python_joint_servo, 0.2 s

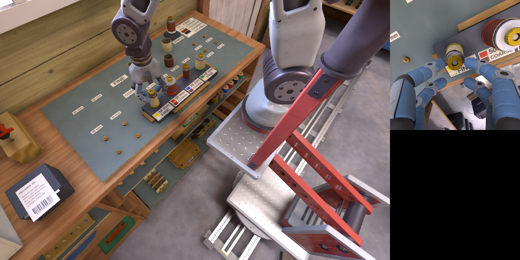R joints -33 18 128 0 35 148, 632 221 935, 0 0 -100, -42 -91 0, 29, tips 18 -23 146, 18 22 146, -18 22 146, -18 -22 147. Torso joints 402. Base. Camera 237 460 1444, 31 -38 -87, -77 -64 1
arm.servo_j([-0.567, 0.309, 2.231, -0.002, 0.606, 2.575])
arm.gripper.move(0.029)
arm.move_thumb(0.018, -0.023, 0.146)
arm.move_index(0.018, 0.022, 0.146)
arm.move_middle(-0.018, 0.022, 0.146)
arm.move_ring(-0.018, -0.022, 0.147)
torso.move(0.402)
base.move(0.000, 0.000, 0.000)

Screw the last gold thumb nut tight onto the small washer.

arm.servo_j([-0.553, 0.296, 2.250, -0.006, 0.598, 2.046])
arm.move_index(0.018, 0.023, 0.146)
arm.move_middle(-0.018, 0.021, 0.146)
arm.move_ring(-0.018, -0.022, 0.146)
